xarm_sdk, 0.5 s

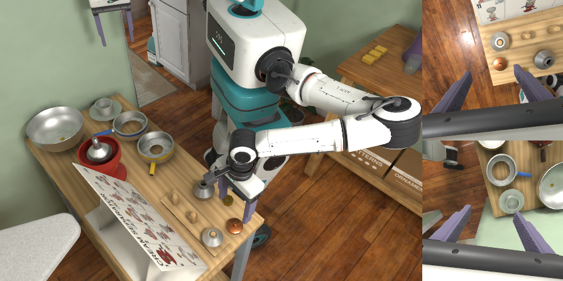R 420 -300 370, 0 0 -100, 100 -2 0, 90. L 262 412 219, 0 0 -100, 29 -96 0, 88. Base. Camera 512 805 1001, -27 -61 -74, -93 37 3
right.set_servo_cartesian([420.1, -299.6, 370.0, -179.9, 0.0, 89.0])
right.set_gripper_position(597)
left.set_servo_cartesian([262.1, 411.8, 219.0, -179.9, 0.3, 17.1])
left.set_gripper_position(584)
base.move(0.0, 0.0, 0.0)

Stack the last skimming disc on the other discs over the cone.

right.set_servo_cartesian([420.2, -299.6, 370.1, -179.9, 0.1, 89.2])
left.set_servo_cartesian([304.3, 397.3, 120.0, -180.2, 0.1, 20.6])
